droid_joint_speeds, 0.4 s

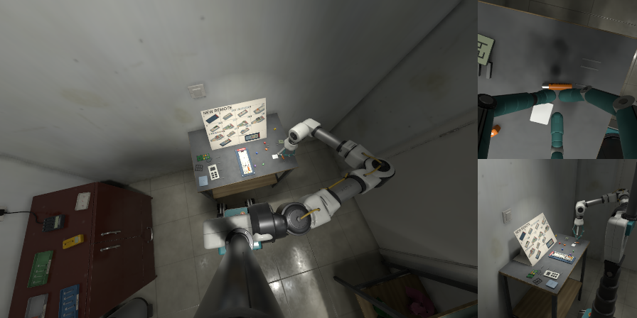R joints 96 76 -113 105 -94 72 40, 428 -381 54, 0 0 -100, -98 19 0, 15, tips 0 -9 200, 7 4 200, -21 12 199. Torso joints 394. Base. Camera 46 -19 1073, 36 -4 -93, -14 -99 -1

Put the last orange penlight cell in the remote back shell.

[-0.08, -0.02, -0.02, -0.09, -0.01, -0.09, -0.03, 0.91, 0.000, 0.000, 0.000, 0.000, 0.000, 0.000, 0.000, 0.000, 0.000, 0.000, 0.000, 0.000, 0.000]
